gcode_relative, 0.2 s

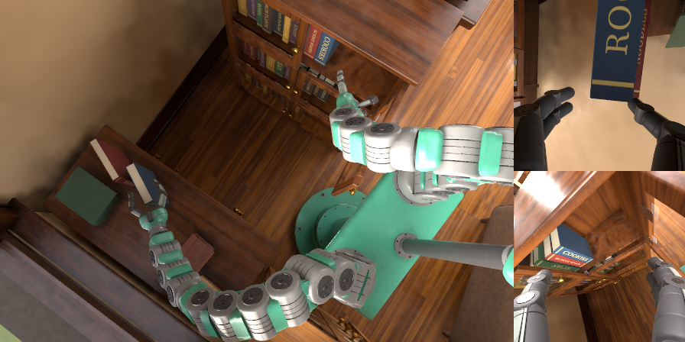R 424 -215 325, 22 -67 -71, -85 22 -47, 126, tips 0 -75 146, 12 74 147, -12 74 147. L 770 436 169, 88 -41 -23, 41 91 -4, 74, tips 0 48 145, 12 -41 147, -12 -45 147. Camera 375 275 1336, 12 -12 -99, -77 -64 -1

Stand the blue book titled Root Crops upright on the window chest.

T1 G91 G1 X-0.1 Y0.1 Z0.0
T2 G91 G1 X-1.1 Y-32.2 Z14.4 A0.0 B0.0 C0.0 S70.3
T2 M100 (thumb) 0.0 -2.3 0.4
T2 M100 (middle) 0.0 1.3 -0.1
